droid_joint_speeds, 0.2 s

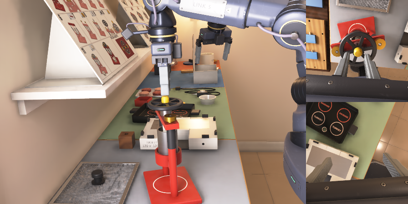R joints -21 2 -7 92 -39 87 79, 410 -302 280, 15 -30 -94, -90 -44 0, 108. L joints -8 32 14 52 -27 103 17, 534 190 290, 0 0 -100, 3 -100 0, 30. Torso joints 479. Base. Camera 430 1012 500, 16 -95 -28, -99 -15 -7

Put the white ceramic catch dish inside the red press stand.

[0.06, 0.08, -0.08, 0.20, -0.40, -0.13, 0.63, 0.02, 0.20, -0.38, -0.02, 0.30, 0.06, 0.01, -0.19, 0.73, 0.000, 0.000, 0.000, 0.00]
